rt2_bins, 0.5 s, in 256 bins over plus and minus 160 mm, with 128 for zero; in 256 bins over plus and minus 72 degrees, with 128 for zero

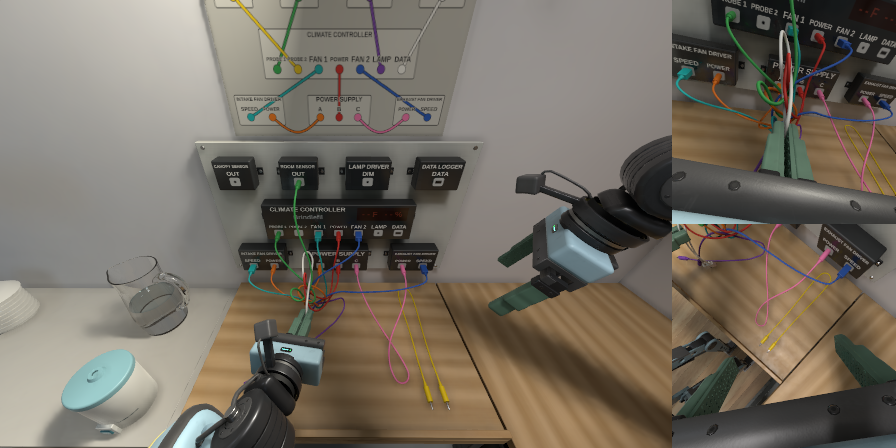R 428 -269 305, 22 29 -93, 80 -59 1, 110. L 455 63 168, 94 -15 -29, -16 -99 1, 3. Base. Head 0 34. Camera 180 1 579, 83 0 -55, 0 -100 0

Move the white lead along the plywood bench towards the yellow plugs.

0 128 128 128 128 128 128 0 114 106 128 130 147 171 255 128 128 128 128 128
